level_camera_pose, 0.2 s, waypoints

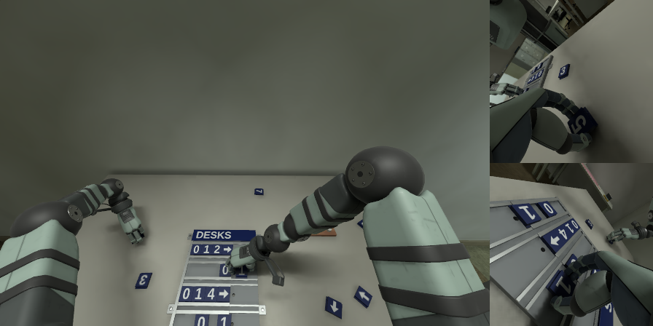R -11 617 222, 0 100 0, -100 0 0, 36, tips 13 14 105, 20 63 105, 6 63 105, -8 35 47. L -409 623 339, 0 100 -1, -69 1 73, 33, tips 13 -14 104, 20 -60 105, 6 -60 105, -8 -34 54. Base. Camera 641, 0 62 78, 100 0 0
R497654305500600500400500500036t500500500i500500500m500500500r500500500 L398656335500600499431501573033t500500500i500500500m500500500r500500500 B500500500

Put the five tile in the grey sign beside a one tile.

R493654306500600500400500500048t500494500i500507500m500507500r500499503 L401651334501600499430501571017t501485497i499507498m499507498r500500499
